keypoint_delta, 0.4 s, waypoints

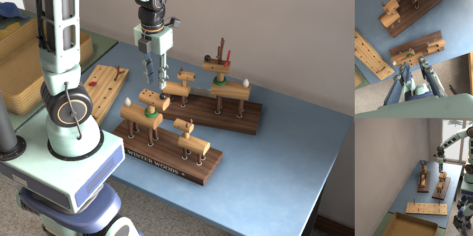R -82 908 1153, 0 100 0, 82 -1 -57, 32. Base. Camera 1208, -1 68 73, 100 2 0

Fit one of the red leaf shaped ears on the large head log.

R409540605514498511477500500 B500500500
